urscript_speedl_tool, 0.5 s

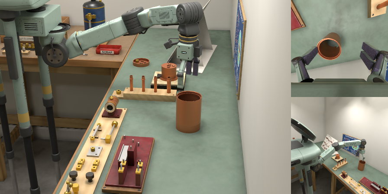R 139 619 1426, -1 100 0, 40 0 92, 117. Camera 783, 0 43 90, 100 1 0

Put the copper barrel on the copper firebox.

speedl(in_tool([-0.036, -0.060, 0.045, -0.01, 0.01, 0.07]), a=5)
rq_move(7)
